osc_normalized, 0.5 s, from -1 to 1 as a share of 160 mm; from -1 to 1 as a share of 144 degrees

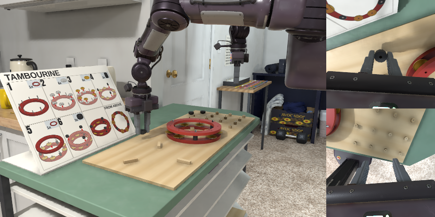R 379 -289 195, 0 0 -100, 32 -95 0, 51. L 585 119 45, 0 0 -100, -40 -92 0, 26. Base. Camera 24 887 334, 51 -83 -22, -85 -52 0

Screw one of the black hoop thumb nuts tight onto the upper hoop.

[0.000, 0.000, 0.000, 0.000, 0.000, 0.000, 0.07, -0.456, -0.165, 0.211, 0.000, 0.000, 0.000, 0.69, 0.000, 0.000, 0.000]
